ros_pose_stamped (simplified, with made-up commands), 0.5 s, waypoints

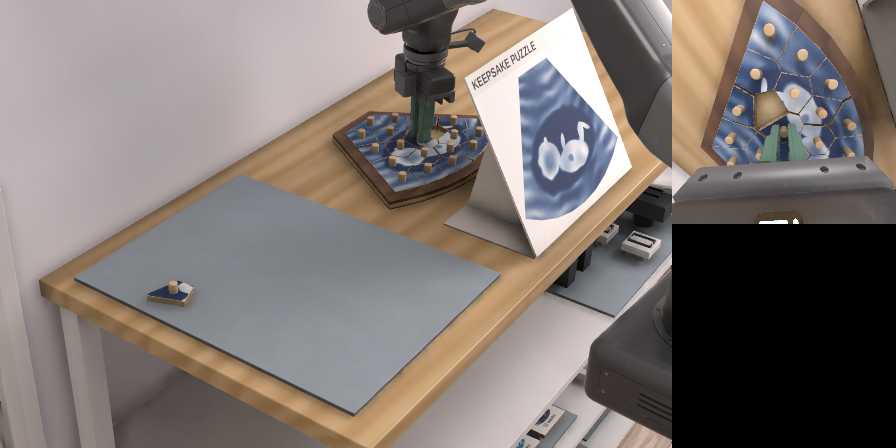R 674 -223 32, 0 0 -100, -93 37 0, 11. Base. Camera -273 1090 874, 55 -64 -53, -76 -65 1
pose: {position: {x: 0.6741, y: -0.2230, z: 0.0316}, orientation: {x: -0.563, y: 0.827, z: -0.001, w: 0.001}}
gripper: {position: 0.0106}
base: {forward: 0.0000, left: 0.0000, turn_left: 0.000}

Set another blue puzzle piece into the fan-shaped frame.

pose: {position: {x: 0.6741, y: -0.2230, z: 0.0316}, orientation: {x: -0.558, y: 0.830, z: 0.002, w: -0.001}}
gripper: {position: 0.0226}
base: {forward: 0.0001, left: -0.0001, turn_left: 0.000}
